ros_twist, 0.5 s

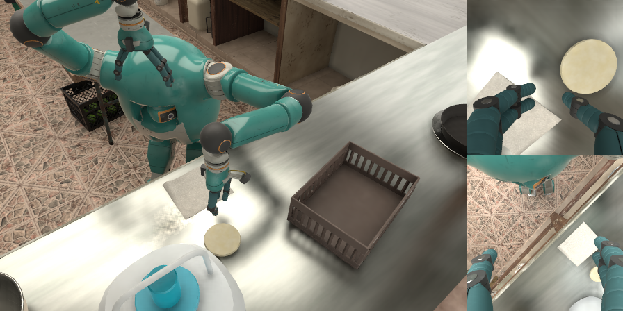R 298 59 296, 0 0 -100, 0 100 0, 126, tips 0 -75 146, 12 74 147, -12 74 147. L 515 302 66, 0 0 -100, 99 -13 0, 36, tips 0 32 146, 12 -21 147, -12 -21 147. Camera 1063 426 816, -69 -11 -71, -15 99 0

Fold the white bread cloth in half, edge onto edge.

right_twist: {linear: {x: 0.000, y: 0.000, z: 0.000}, angular: {x: 0.00, y: 0.00, z: 0.00}}
right_gripper: {position: 0.126}
right_thumb: {thumb_x: 0.000, thumb_y: 0.000, thumb_z: 0.000}
right_index: {index_x: 0.000, index_y: 0.000, index_z: 0.000}
right_middle: {middle_x: 0.000, middle_y: 0.000, middle_z: 0.000}
left_twist: {linear: {x: -0.072, y: -0.023, z: -0.002}, angular: {x: 0.00, y: 0.02, z: 0.52}}
left_gripper: {position: 0.013}
left_thumb: {thumb_x: 0.000, thumb_y: -0.021, thumb_z: 0.000}
left_index: {index_x: 0.000, index_y: 0.003, index_z: 0.000}
left_middle: {middle_x: 0.000, middle_y: 0.004, middle_z: 0.000}
